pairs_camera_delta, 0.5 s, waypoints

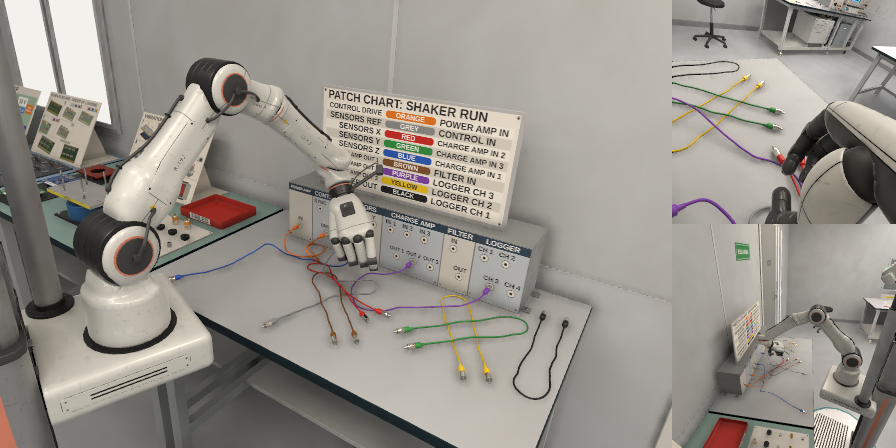R 94 108 1274, 29 87 39, 6 39 -92, 7, tips 24 46 154, 25 87 157, 9 61 105, -14 57 94, -31 56 84. Base. Camera 705, 3 -91 -41

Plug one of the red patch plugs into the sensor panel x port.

position x=+4 y=+67 z=-42 rotation rx=-1.5 ry=+21.0 rz=+12.8 grip=-1 thumb thumb_x=+0 thumb_y=+0 thumb_z=+0 index index_x=+0 index_y=-1 index_z=+0 middle middle_x=+0 middle_y=+0 middle_z=-1 ring ring_x=+0 ring_y=+0 ring_z=+0 little little_x=+1 little_y=-1 little_z=+0 | base forward=+0 left=+0 turn_left=+0.0
